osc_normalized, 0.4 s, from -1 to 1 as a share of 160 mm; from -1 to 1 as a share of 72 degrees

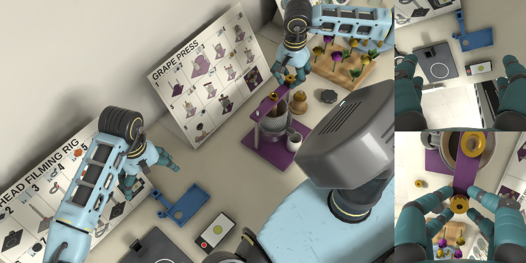R 472 -242 209, 0 0 -100, 90 44 0, 18, tips 19 -17 131, 19 17 131, -19 17 131, -19 -17 131. L 401 255 253, 0 0 -100, 0 -100 0, 112, tips 19 66 131, 19 -66 131, -19 -66 131, -19 66 131. Base. Camera -52 271 1014, 53 -20 -82, -51 -85 -13

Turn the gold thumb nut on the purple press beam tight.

[-0.004, -0.004, 0.000, 0.000, 0.000, 0.004, 0.84, 0.000, 0.036, 0.000, 0.000, -0.034, 0.000, 0.000, -0.026, 0.000, 0.000, 0.035, 0.000, 0.000, 0.000, 0.000, 0.000, 0.000, 0.000, -1.00, 0.000, 0.000, 0.000, 0.000, 0.000, 0.000, 0.000, 0.000, 0.000, 0.000, 0.000, 0.000, 0.000, 0.000, 0.000]
